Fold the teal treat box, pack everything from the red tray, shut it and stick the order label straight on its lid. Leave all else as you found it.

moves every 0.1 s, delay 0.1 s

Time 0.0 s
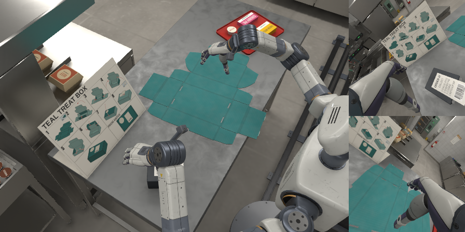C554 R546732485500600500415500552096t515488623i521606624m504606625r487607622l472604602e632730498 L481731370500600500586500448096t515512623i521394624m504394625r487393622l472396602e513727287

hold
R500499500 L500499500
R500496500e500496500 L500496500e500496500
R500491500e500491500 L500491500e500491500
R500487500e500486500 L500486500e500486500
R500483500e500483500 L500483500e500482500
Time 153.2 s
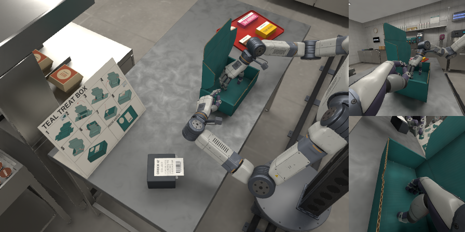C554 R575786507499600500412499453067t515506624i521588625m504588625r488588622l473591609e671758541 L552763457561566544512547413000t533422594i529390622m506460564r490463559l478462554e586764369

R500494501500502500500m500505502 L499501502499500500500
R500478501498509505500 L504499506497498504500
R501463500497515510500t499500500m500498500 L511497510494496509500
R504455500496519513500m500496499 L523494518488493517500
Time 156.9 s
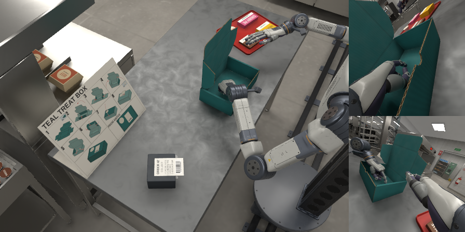C554 R613764545461585465409458499012t555598582i527632609m504618623r483625613l461616593e731745546 L569791494499599515515515402000t533422594i529387620m506460564r490463559l478462554e587767385

Rt482488506i501486507m501469445r505453442l512446453 Li499514505
Rt490494502i499490504l507484458
Rt497497500m500500493l502500482 Li499514505
Rr500501494l501501495
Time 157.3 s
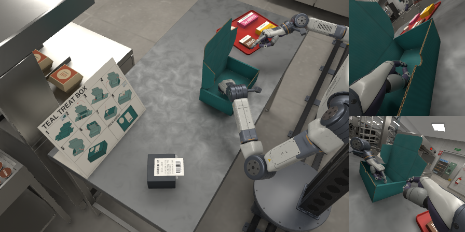C554 R613764545461585465409458499000t533580595i529611621m505540566r490537564l477537560e731745546 L569790494499599515515515402000t533422594i529388621m506460564r490463559l478462554e587767386

R495502505498498500500l501500498
R489503513495495500500 L500512499494500500500i499512504
R481505524491490500500 L500512499
R474506532487486500500
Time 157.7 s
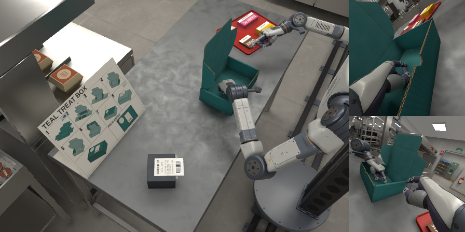C554 R611764547462584461409458497000t533578595i528610621m505540564r490538559l478537555e728746547 L569790494498599515515515402000t533422594i529389621m506460564r490463559l478462554e587767386

R469505536485483500500
R469505533486483501500 Li499513504
R471505530488485501500
R472504522490488500500
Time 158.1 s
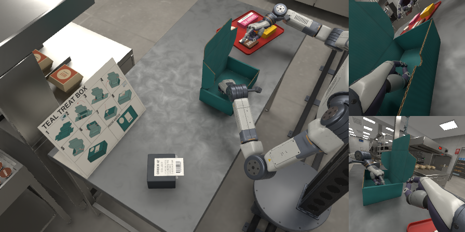C554 R600765559473574438412455485000t533578595i528610621m505540564r490538558l478537554e700751552 L569790494498599515515515402000t533422594i529389621m506460564r490463559l478462554e587767386

R471501509493492499500 Li498513503
R471501497496496499500
R473500489 Li498514503
R483500485 Li498515504
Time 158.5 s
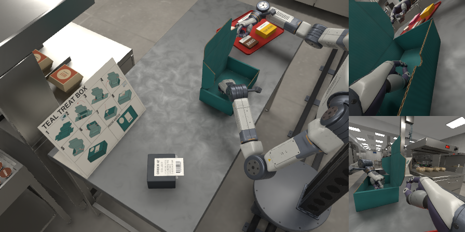C554 R588766563482566427414453479000t533578595i528610621m505540564r490538558l478537554e677747553 L569790494498599515515515402000t533422594i529389621m506460564r490463559l478462554e587767386

R496500482
R509501480
R517502479 Li498516505
R518503477e532511495
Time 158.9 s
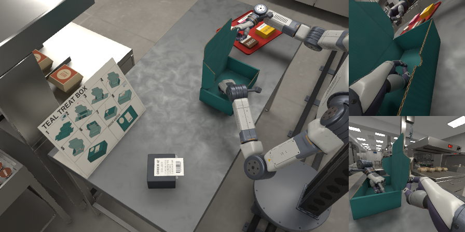C554 R586765555482566427414453479000t533578595i528610621m505540564r490538558l478537554e679750551 L569790494498599515515515402000t533422594i529389620m506460564r490463559l478462554e587767386

R513504473e528510494
R504503470i503498501e518509493 Li498516505
R494501469i503498501
R483499471i504499501
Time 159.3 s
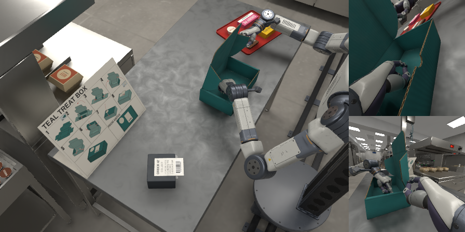C554 R592766545481566427414453480000t533578595i526610621m505540564r490538558l478537554e691755549 L569790495498599515515516402000t533422594i528390621m506460564r490463559l478462554e587767386

R475499477
R472499485i504501499
R473500493500499500500i502501499 Li499516505
R479501498i501502499
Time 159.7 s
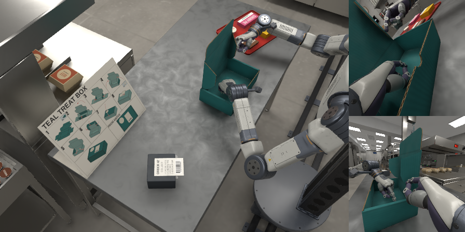C554 R584765535482566427414453479000t533578595i530606623m505540564r490538558l478537554e686757546 L569790494498599515515516402000t533422594i528390621m506460564r490463559l478462554e587767386

R489501500i500505498
R499501501
R508501502i499506498 Li499516504
R516502504
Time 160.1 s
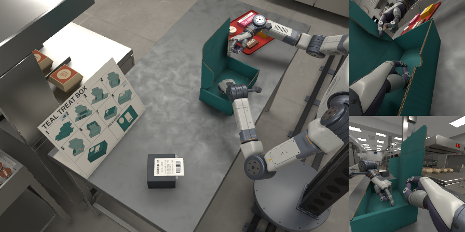C554 R580765534482566427414453479000t533578595i531608622m505540564r490538558l478537554e681757545 L569790494498599515515516402000t533422594i529390621m506460564r490463559l478462554e587767386

R524503505i498504499
R526503507
R523502510i498501500 Li498516504
R522500507i499501500
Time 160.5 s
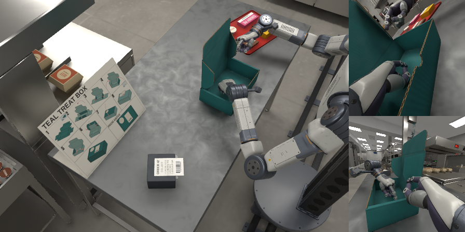C554 R589765536482566427414453479000t533578595i530613621m505540564r490538558l478537554e690757546 L569790494498599515515516402000t533422594i529390621m506460564r490463559l478462554e587767386

R525497499i499499500
R527495493i500497501e531496501
R522495493
R514497495 Li498517505
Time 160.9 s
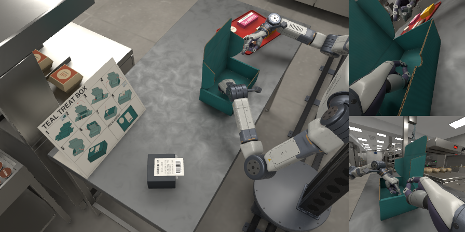C554 R600764536482566427414453479000t533578595i528612621m505540564r490538558l478537554e701756547 L569790494498599516515516402000t533422594i529390621m506460564r490463559l478462554e587767386

hold
R500501500 Li499517505
hold
hold
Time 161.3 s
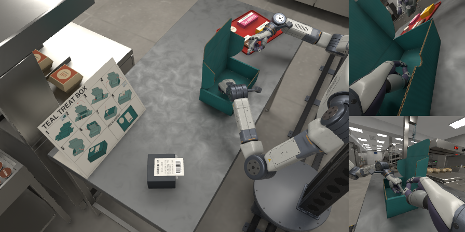C554 R604763535482566427414453479000t533578595i528610622m505540564r490538558l478537554e706756547 L569790494498599516515516402000t533422594i529390621m506460564r490463559l478462554e587767386

hold
R503499504503503498500 L500506499
R509495508508507496500 L499497501
R518491514514513493500 L499484501
R525487517519518490500 L500471499i498514503
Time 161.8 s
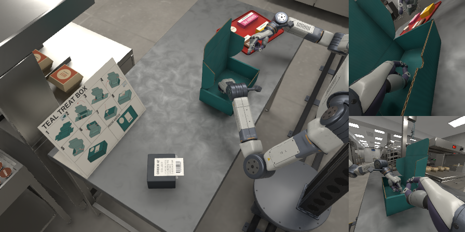C554 R605762537481570431412456480000t533578595i528610622m505540564r490538558l478537554e710753548 L569789495499599514515514402000t533422594i529394623m506460564r490463559l478462554e586767387

R531483518523522487500 L501461497i499502500
R532481518525523486500 L501460493i501487497
R528483516524522488500e539432511 L500463482i502484496
R522486512522519489500e526454504 L501464472i501490497
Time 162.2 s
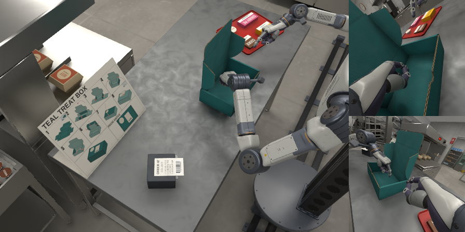C554 R617757546479591464403476498000t533578595i529610622m505540564r490538558l478537554e731731555 L569775493499599511515511402000t533422594i528402625m506460564r490463559l478462554e581763390

R515490508516514492500e512478500 L500465465i500495498
R510493507511510495500e505492499 L497468462500500499500i500498499
R506498505505505497500 L491478459501500497500
L484487454501500496500
